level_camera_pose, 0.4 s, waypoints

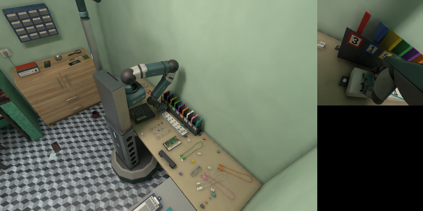R 54 1222 1082, -1 99 11, 98 -1 22, 0, tips 19 34 105, 19 55 108, 7 44 63. Base. Camera 1249, 1 73 69, 100 -1 0
R514805521499599511598499522000t500500500i500500500m500500500 B500500500

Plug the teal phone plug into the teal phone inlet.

R512806523502594533600499496000t501513492i504482488m500501499
